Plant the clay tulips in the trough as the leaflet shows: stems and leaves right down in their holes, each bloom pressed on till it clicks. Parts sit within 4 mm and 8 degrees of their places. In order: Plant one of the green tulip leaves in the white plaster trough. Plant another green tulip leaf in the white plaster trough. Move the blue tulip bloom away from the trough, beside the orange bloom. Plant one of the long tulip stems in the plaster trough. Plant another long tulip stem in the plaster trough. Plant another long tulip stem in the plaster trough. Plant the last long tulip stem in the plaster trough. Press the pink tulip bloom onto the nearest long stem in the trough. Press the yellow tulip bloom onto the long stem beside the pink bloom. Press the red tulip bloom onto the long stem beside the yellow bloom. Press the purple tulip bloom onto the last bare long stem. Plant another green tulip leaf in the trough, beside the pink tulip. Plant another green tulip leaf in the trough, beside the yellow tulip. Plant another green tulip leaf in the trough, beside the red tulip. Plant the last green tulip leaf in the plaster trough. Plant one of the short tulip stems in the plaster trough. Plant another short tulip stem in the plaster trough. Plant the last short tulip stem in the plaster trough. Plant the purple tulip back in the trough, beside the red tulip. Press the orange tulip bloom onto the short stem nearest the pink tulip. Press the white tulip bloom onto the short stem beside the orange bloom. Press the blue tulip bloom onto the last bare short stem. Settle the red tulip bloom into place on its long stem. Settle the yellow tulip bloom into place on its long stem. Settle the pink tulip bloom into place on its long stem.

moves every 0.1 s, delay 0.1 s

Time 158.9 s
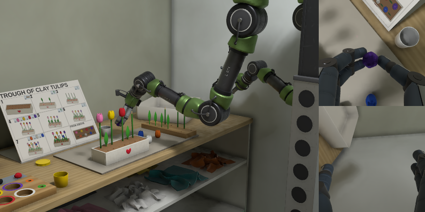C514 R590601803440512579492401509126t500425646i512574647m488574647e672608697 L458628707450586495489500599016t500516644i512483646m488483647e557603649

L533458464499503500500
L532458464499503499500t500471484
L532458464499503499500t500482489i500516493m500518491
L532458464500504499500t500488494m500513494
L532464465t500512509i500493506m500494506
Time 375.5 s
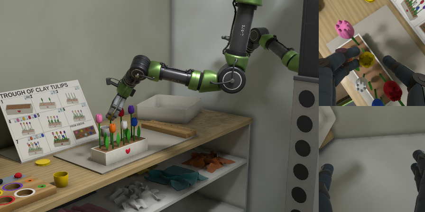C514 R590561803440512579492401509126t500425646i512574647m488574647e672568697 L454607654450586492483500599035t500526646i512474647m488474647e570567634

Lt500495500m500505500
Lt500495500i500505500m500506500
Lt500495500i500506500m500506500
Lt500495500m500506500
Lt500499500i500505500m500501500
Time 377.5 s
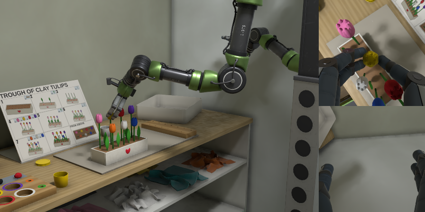C514 R590561803440512579492401509126t500425646i512574647m488574647e672568697 L454607654451587492483500599017t500517645i512483647m488483647e571568634

Lt500502500i500498500m500498500
Lt500503500i500497500m500497500
Lt500504500i500496500m500496500
Lt500511500i500489500m500488500
Li500491500m500490500
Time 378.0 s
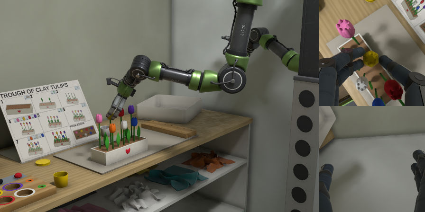C514 R590561803440512579492401509126t500425646i512574647m488574647e672568697 L454607654450586492483500599024t500521645i512480647m488480647e571568634

Lm500493500
hold
L501498500
L503489500
L504479500
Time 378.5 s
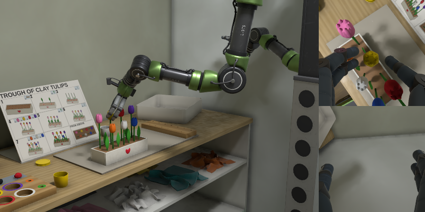C514 R590561803440512579492401509126t500425646i512574647m488574647e672568697 L455606654451587492483500599043t500531645i512471647m488470647e571568634

L504471497
L500470493
L489477482
L479488473
L476496471
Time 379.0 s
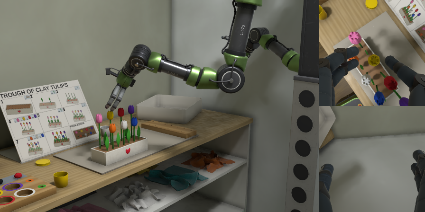C514 R590561803440512579492401509126t500425646i512574647m488574647e672568697 L453596651450586492483500599043t500531645i512471647m488470647e569567633

L480499476
L488499486
hold
hold
hold
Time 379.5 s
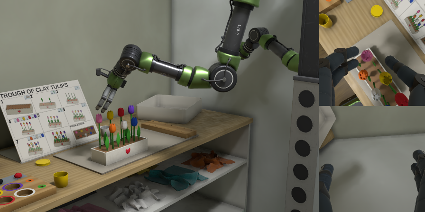C514 R590561803440512579492401509126t500425646i512574647m488574647e672568697 L446596643451587492483500599043t500531645i512471647m488470647e561566632

hold
L501499499
hold
hold
L501499499
hold
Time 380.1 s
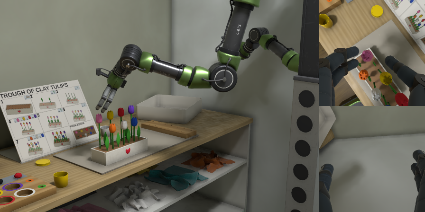C514 R590561803440512579492401509126t500425646i512574647m488574647e672568697 L446596643450586492483500599043t500531645i512471647m488470647e561566632

hold
L499507497
L496516495
L496521496500499500500
L497521498
L499519501
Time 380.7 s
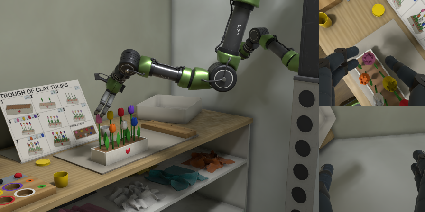C514 R590561803440512579492401509126t500425646i512574647m488574647e672568697 L445602642451587491483500598043t500531645i512471647m488470647e561566632

L500516503
L501510502500500500500
hold
L501501500
hold
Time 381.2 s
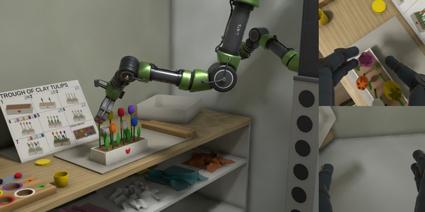C514 R590561803440512579492401509126t500425646i512574647m488574647e672568697 L444607643451587491483500598043t500531645i512471647m488470647e561566632

L501499500
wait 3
L502499500
hold
hold
L501498500
hold
hold
L501499500t500495500i500506500m500506500
hold
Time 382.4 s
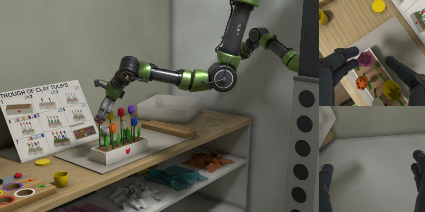C514 R590561803440512579492401509126t500425646i512574647m488574647e672568697 L444607643451587491483500598043t500531645i512471647m488471647e561566632

Lm500506500
Lt500495500i500506500m500506500
Lt500495500i500506500m500506500
Lm500506500
Lt500495500i500506500m500506500
